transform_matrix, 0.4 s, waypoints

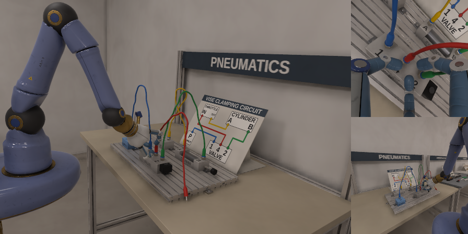R 487 -87 102, 73 25 -64, 32 -95 0, 27, tips 0 -21 132, 19 11 133, -19 10 133. Base. Camera 22 -939 461, 54 81 -23, 84 -54 6
matrix: 0.602 0.318 0.732 0.487 0.203 -0.948 0.245 -0.087 0.772 0.001 -0.635 0.102; gripper: 0.027; thumb: 0.000 -0.021 0.132; index: 0.019 0.011 0.133; middle: -0.019 0.010 0.133
base: 0.000 0.000 0.000

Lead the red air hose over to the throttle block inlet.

matrix: 0.513 0.601 0.613 0.415 0.460 -0.795 0.395 -0.206 0.725 0.079 -0.684 0.132; thumb: 0.000 -0.022 0.132; index: 0.019 0.011 0.132; middle: -0.018 0.010 0.133
